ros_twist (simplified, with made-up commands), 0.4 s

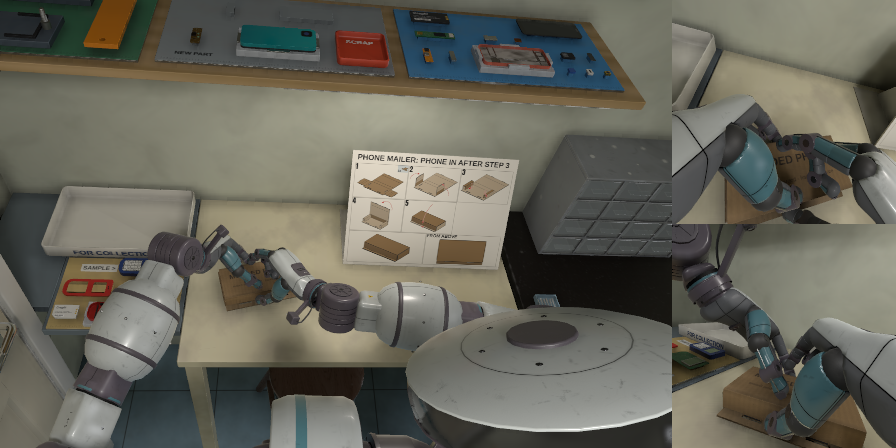R 637 289 47, 23 60 -77, 84 28 47, 49, tips 21 10 153, 22 104 154, 9 54 93. L 658 302 44, -10 -72 -69, -91 -22 36, 45, tips 22 -14 153, 21 -105 154, 9 -54 93. Base. Camera -101 236 1122, 65 -10 -75, -2 -99 11

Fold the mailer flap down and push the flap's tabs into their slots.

right_twist: {linear: {x: -0.011, y: -0.001, z: -0.006}, angular: {x: 0.00, y: 0.00, z: 0.00}}
right_gripper: {position: 0.031}
right_thumb: {thumb_x: 0.001, thumb_y: 0.004, thumb_z: 0.001}
right_index: {index_x: 0.000, index_y: 0.000, index_z: 0.000}
right_middle: {middle_x: 0.000, middle_y: 0.000, middle_z: 0.000}
left_twist: {linear: {x: 0.010, y: 0.003, z: -0.009}, angular: {x: 0.04, y: -0.20, z: -0.01}}
left_gripper: {position: 0.028}
left_thumb: {thumb_x: 0.000, thumb_y: 0.000, thumb_z: 0.000}
left_index: {index_x: 0.000, index_y: 0.005, index_z: -0.002}
left_middle: {middle_x: 0.000, middle_y: 0.000, middle_z: 0.000}
cmd_vel: {linear: {x: 0.000, y: 0.000}, angular: {z: 0.000}}
